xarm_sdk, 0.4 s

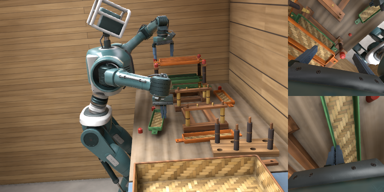R 313 -120 848, 0 0 -100, -99 13 0, 3. L 342 179 1125, 0 1 -100, -87 -50 0, 110. Base. Camera 272 -1648 1478, -4 95 -31, 100 1 -8
right.set_servo_cartesian([313.4, -119.7, 848.0, 180.0, 0.3, -97.6])
right.set_gripper_position(23)
left.set_servo_cartesian([341.5, 179.4, 1124.5, -179.9, 0.5, -60.0])
left.set_gripper_position(850)
base.move(0.0, 0.0, 0.0)

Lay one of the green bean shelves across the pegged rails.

right.set_servo_cartesian([383.1, -99.1, 939.6, 179.9, -0.2, -93.9])
right.set_gripper_position(0)
left.set_servo_cartesian([341.6, 179.6, 1124.5, -179.9, 0.5, -60.0])
base.move(0.0, -0.1, 0.0)
